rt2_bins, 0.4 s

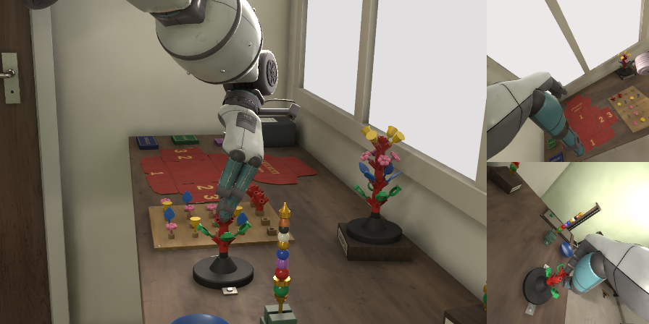R 682 -256 116, -34 -5 -94, -14 -98 11, 0, tips 21 43 153, 24 71 156, 9 56 79. L 610 251 537, 0 0 -100, -100 0 0, 119, tips 22 14 152, 30 -130 154, 6 -130 154. Camera 481 -1182 463, 23 93 -27, 97 -24 2

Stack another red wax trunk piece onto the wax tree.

0 128 128 128 128 128 128 249 126 119 130 126 137 130 128 128 128 128 128 128 128 128 128 0 128 128 128 128 128 128 128 128 128
